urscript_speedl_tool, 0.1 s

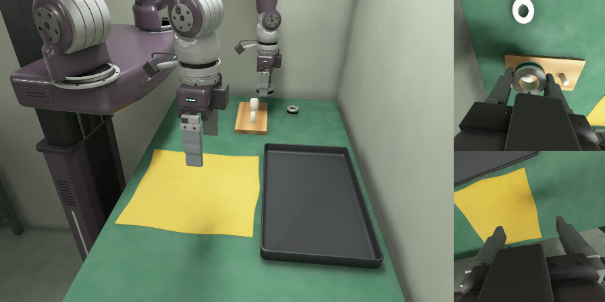R -46 332 527, 0 100 0, -22 0 -98, 94. L 122 457 1061, -1 100 0, -22 0 -97, 58. Base. Camera 552, 0 55 83, 100 1 0

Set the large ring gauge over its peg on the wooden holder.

speedl(in_tool([0.000, 0.000, 0.000, 0.00, 0.00, 0.00]), a=5) # right
rq_move(0) # right
speedl(in_tool([0.000, 0.000, 0.000, 0.00, 0.00, 0.00]), a=5) # left
rq_move(127) # left
set_base([0.000, 0.000, 0.00])
